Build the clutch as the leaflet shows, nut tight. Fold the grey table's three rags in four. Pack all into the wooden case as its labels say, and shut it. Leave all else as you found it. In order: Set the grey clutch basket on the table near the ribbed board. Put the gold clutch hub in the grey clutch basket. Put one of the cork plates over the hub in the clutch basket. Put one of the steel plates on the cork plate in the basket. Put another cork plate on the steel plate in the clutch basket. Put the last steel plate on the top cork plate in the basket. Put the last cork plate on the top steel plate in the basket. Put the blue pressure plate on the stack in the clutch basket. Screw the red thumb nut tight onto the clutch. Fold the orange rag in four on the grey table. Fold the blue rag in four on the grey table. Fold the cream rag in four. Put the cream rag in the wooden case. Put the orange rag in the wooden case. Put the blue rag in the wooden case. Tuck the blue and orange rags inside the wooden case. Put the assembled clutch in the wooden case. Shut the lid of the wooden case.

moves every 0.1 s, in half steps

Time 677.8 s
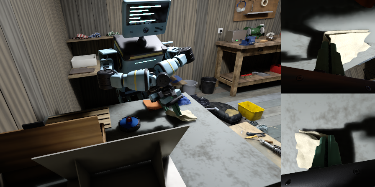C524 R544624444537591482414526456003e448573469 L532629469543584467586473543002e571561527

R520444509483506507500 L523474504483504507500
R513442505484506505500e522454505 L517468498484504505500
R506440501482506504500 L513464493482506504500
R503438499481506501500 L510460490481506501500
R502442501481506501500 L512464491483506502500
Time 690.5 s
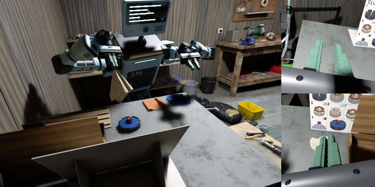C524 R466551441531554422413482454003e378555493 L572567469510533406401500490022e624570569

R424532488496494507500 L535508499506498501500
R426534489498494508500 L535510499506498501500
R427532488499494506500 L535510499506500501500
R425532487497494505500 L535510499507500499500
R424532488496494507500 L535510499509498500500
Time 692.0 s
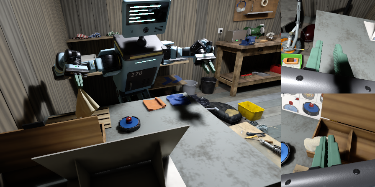C524 R422571434533553422422469445003e357576527 L593573469512546412401500487022e628570578

hold
hold
hold
hold
R499502497
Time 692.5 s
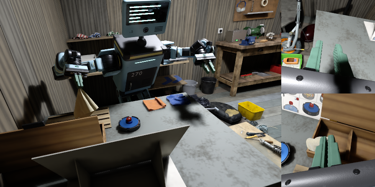C524 R422571434534553422422469445003e357576527 L593573469512546412401500487022e628570578

R490512492499500502500
R483526486
R476532482499500502500
R474532481498500504500
R476532482
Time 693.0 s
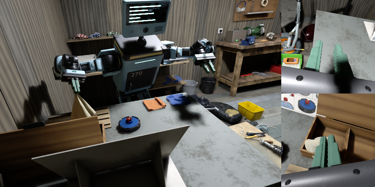C524 R418577431533553422423467445003e356577530 L593573469512546412401500487022e628570578

R477534483501500503500
R476532482501500503500
R477532480498500504500
R478530479498502504500
R479528480500504504500
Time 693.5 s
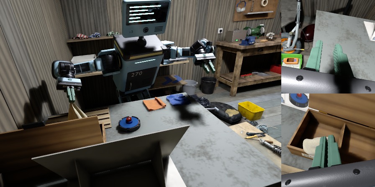C524 R411585426531554422423465446003e355577532 L593573469512546412401500487022e628570578

R480528478501504507500
R479530475501504507500
R479528475499504506500
R478530477499504506500
R478528477499504506500
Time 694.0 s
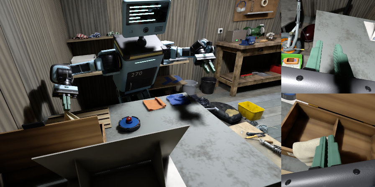C524 R406593419525556421424461449003e356576530 L593573469512546412401500487022e628570578

R478528477500504504500e505502487
R478524474501504507500e506504485
R477518471501506507500
R477516471501508507500
R477520471502510508500
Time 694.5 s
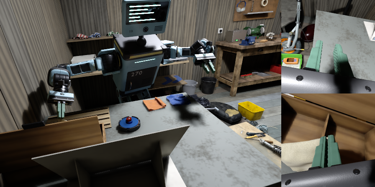C524 R400600412518557420424457452003e357575525 L593573469512547412401500487022e628569578

R477516471501510507500 L500498500
R477516471501508507500
R477518471501508507500
R477518471502508508500
R477516471502508508500
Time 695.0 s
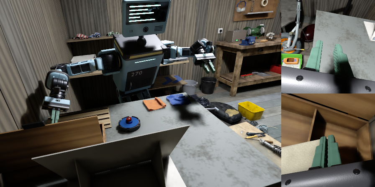C524 R393604405508560420423452457003e359573519 L593573469512546412401500487022e628569578

R480514473501508507500
R486508483500506504500
hold
R498500499
hold
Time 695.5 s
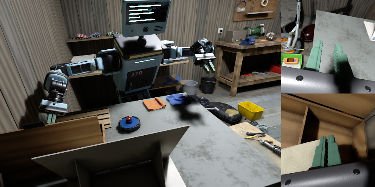C524 R390606401503560420423450460003e361572516 L593573469512546412401500487022e628569578

hold
hold
hold
hold
R492504489501504503500
